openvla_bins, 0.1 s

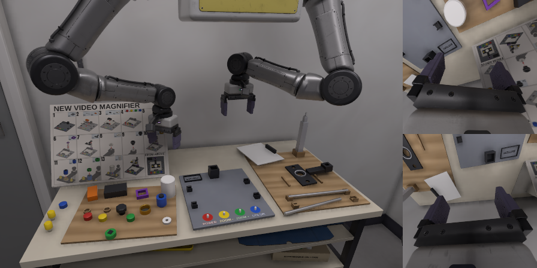R 136 -89 931, -1 91 41, -97 10 -24, 94. L -136 28 907, -1 91 41, -90 -18 40, 94. Base. Camera 584, 1 -91 -41

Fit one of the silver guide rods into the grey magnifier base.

132 128 126 128 125 127 255 124 128 126 128 131 129 255 128 128 128
